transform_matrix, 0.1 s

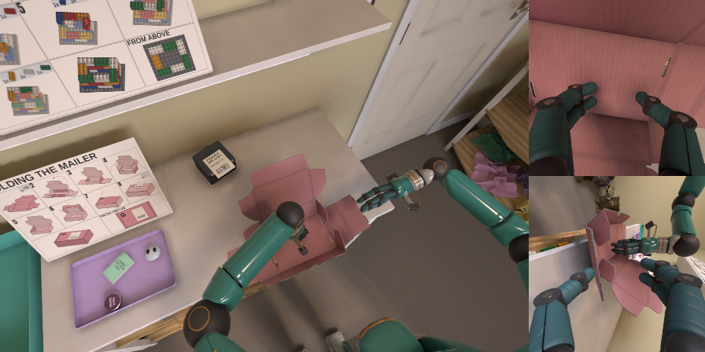R 460 -211 122, 3 93 -37, 2 37 93, 63, tips 0 -40 146, 12 40 146, -12 40 147. L 480 38 29, -1 -5 -100, -7 100 -5, 54, tips 0 36 146, 12 -35 147, -12 -36 147. Base. Camera 285 199 891, 45 -19 -87, -41 -91 -1
right matrix: -1.000 0.016 0.026 0.460 0.029 0.371 0.928 -0.211 0.005 0.929 -0.371 0.122; gripper: 0.063; thumb: 0.000 -0.040 0.146; index: 0.012 0.040 0.146; middle: -0.012 0.040 0.147
left matrix: -0.997 -0.073 -0.010 0.480 -0.073 0.996 -0.047 0.038 0.014 -0.046 -0.999 0.029; gripper: 0.054; thumb: 0.000 0.036 0.146; index: 0.012 -0.035 0.147; middle: -0.012 -0.036 0.147
base: 0.000 0.000 0.000

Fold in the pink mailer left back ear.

right matrix: -1.000 0.020 0.011 0.459 0.020 0.548 0.836 -0.207 0.011 0.836 -0.548 0.138; gripper: 0.064; middle: -0.012 0.040 0.146
left matrix: -0.962 -0.271 -0.009 0.478 -0.266 0.948 -0.174 0.076 0.056 -0.165 -0.985 0.038; gripper: 0.043; thumb: 0.000 0.026 0.144; index: 0.012 -0.029 0.145; middle: -0.012 -0.029 0.145
